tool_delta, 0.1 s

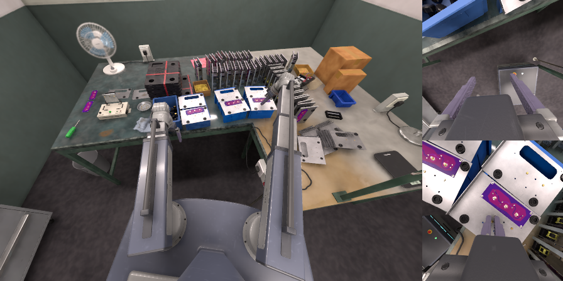R 368 674 783, -20 94 28, 81 0 58, 6. L -228 688 479, 0 100 0, 99 0 -11, 80. Camera 1598, 0 83 56, 100 0 0

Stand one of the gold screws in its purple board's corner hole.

R500500500500500500494 L500500500
